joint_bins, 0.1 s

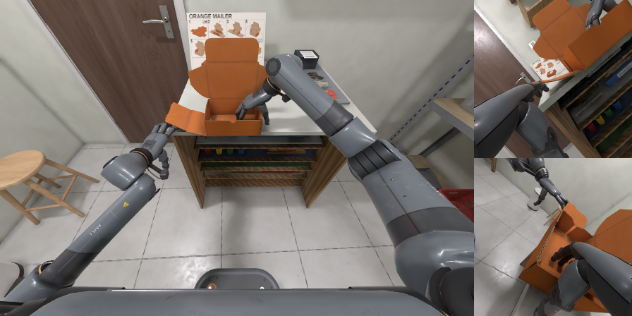R joints 62 33 -37 77 81 -84 -42, 653 -67 822, 6 -9 -99, 9 99 -8, 90, tips 17 -6 124, 28 100 125, 6 100 124, -17 100 121. L joints -8 46 -16 129 1 -44 43, 549 250 775, 50 -5 -87, -86 11 -50, 96, tips 17 37 107, 32 -130 107, 6 -131 108, -21 -131 104. Torso joints 476. Base. Head 0 50. Camera 124 0 1227, 65 0 -76, 0 -100 0

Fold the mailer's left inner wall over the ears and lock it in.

128 128 128 128 128 128 128 231 128 128 128 128 128 128 128 128 128 128 128 128 132 150 132 128 156 138 122 255 128 128 128 128 128 128 128 128 128 128 128 128 128 128 128 128 128 128
